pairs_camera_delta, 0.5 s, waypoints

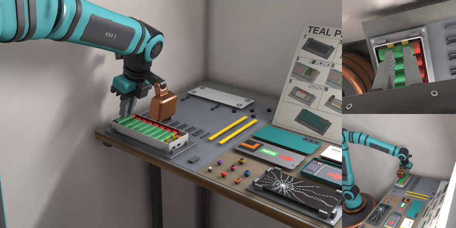R -124 -8 1175, -24 77 60, 65 -32 68, 14. Camera 1337, -2 -91 -41

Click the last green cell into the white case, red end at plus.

position x=+1 y=+18 z=+8
